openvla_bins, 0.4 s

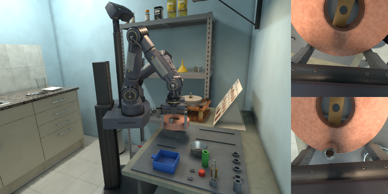R 155 153 930, 4 98 22, 98 1 -21, 110. L 187 120 1071, 6 95 29, -97 -1 22, 110. Base. Camera 503, -5 -97 -25

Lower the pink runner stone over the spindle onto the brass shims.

153 93 166 129 131 130 255 155 93 165 127 131 130 255 128 128 128
